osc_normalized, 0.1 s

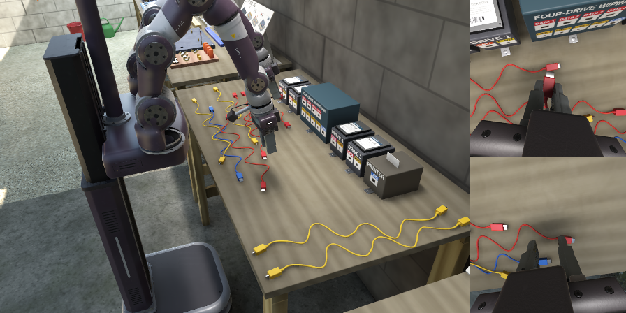R 373 -214 126, 16 1 -99, 1 -100 0, 32. L 527 107 135, 35 -13 -93, -36 -93 0, 16. Base. Camera 29 -1123 732, 21 81 -55, 96 -29 -6

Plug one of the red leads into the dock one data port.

[0.000, 0.000, 0.000, 0.000, 0.000, 0.000, 0.32, 0.025, 0.114, -0.077, 0.001, -0.001, 0.101, 1.00, 0.000, 0.000, 0.000]
